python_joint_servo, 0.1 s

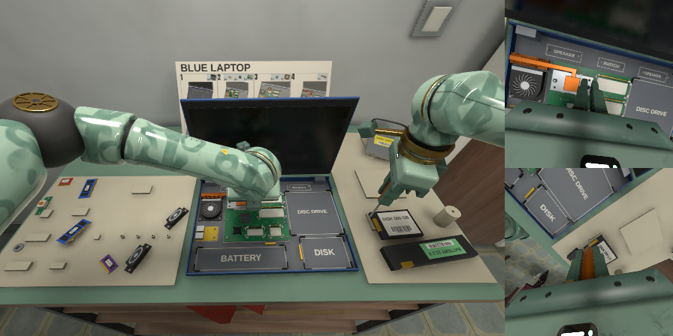R joints 86 62 -77 121 126 -117 28, 414 -276 138, 0 0 -100, 94 -35 0, 17. L joints 96 8 -112 99 84 -85 126, 484 -6 33, 41 1 -91, 2 -100 0, 7. Torso joints 321. Base. Head -1 47. Camera 152 -1 507, 68 -1 -74, -1 -100 0
right.servo_j([1.503, 1.083, -1.346, 2.113, 2.196, -2.044, 0.491])
right.gripper.move(0.017)
left.servo_j([1.675, 0.147, -1.948, 1.732, 1.465, -1.490, 2.207])
left.gripper.move(0.007)
torso.move(0.321)
base.move(0.000, 0.000, 0.000)
head.move(-0.014, 0.825)

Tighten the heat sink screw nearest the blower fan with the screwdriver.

right.servo_j([1.501, 1.084, -1.346, 2.114, 2.195, -2.043, 0.491])
right.gripper.move(0.014)
left.servo_j([1.675, 0.148, -1.949, 1.734, 1.465, -1.491, 2.208])
left.gripper.move(0.006)
head.move(-0.016, 0.826)
